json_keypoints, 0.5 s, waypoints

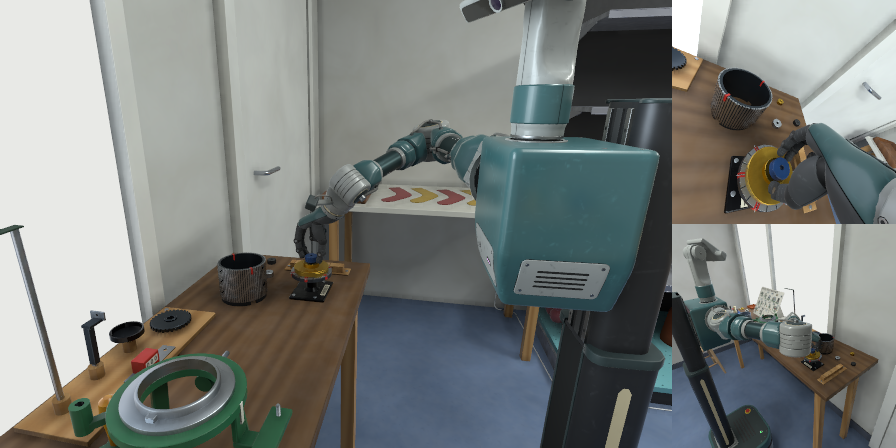R 455 -292 102, 3 -2 -100, 85 -53 3, 37, tips 15 21 125, 23 72 126, 7 73 126, -10 40 66, -21 39 60. Base. Camera 236 613 469, 16 -94 -29, -99 -17 0
{"arm": {"points": [451.4, -289.8, 222.0, 430.5, -276.8, 101.2, 478.7, -306.9, 102.9], "thumb": [15.2, 20.9, 124.8], "index": [23.5, 72.5, 125.5], "middle": [6.6, 72.9, 125.6], "ring": [-9.7, 39.8, 66.1], "little": [-21.1, 38.7, 60.0]}, "base": [0.0, 0.0, 0.000]}

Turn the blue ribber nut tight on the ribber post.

{"arm": {"points": [450.2, -294.8, 221.8, 427.2, -300.2, 100.8, 482.3, -286.1, 103.1], "thumb": [15.1, 21.0, 124.8], "middle": [6.6, 72.8, 125.6], "ring": [-9.8, 39.8, 66.0], "little": [-20.8, 38.6, 60.0]}}
